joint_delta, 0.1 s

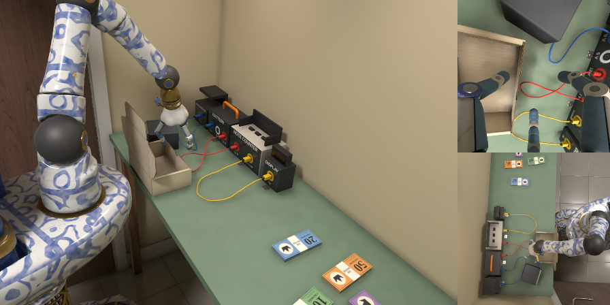R joints 139 -30 138 122 51 28 1, 500 49 103, 25 5 -97, 75 -64 16, 90, tips 0 -53 147, 46 27 147, -45 26 146. Torso joints 542. Base. Camera -314 -730 745, 70 49 -52, 60 -80 6

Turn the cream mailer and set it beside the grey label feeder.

R437478422501463588461501t500500500i500500500m500500500 B500500500
